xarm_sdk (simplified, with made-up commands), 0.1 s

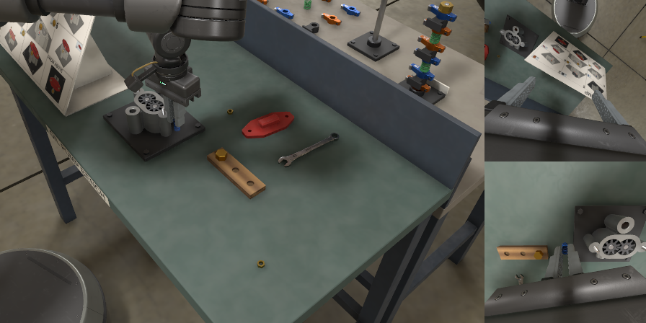R 368 -422 108, 1 0 -100, 12 99 0, 12. L 457 -8 447, 0 0 -100, 0 100 0, 110. Base. Camera -260 -934 803, 61 34 -72, 50 -86 2
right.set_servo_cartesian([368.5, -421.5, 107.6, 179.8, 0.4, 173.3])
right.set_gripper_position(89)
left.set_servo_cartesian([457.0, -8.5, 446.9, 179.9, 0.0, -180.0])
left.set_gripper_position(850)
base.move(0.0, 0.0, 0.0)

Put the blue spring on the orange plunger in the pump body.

right.set_servo_cartesian([369.8, -358.9, 120.4, 179.8, 0.4, 183.3])
right.set_gripper_position(64)
left.set_servo_cartesian([457.2, -8.2, 446.8, 180.0, 0.0, -180.0])
base.move(-0.1, 0.0, 0.0)
